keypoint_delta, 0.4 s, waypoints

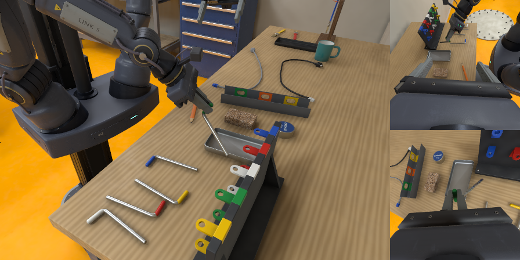R 41 376 581, 66 74 8, -11 21 -97, 10. L 76 220 841, -24 58 -78, -91 15 39, 110. Camera 1378, 1 62 79, 100 -2 0

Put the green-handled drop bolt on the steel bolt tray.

R523542533493510473507492491 L500500500500500500500500500
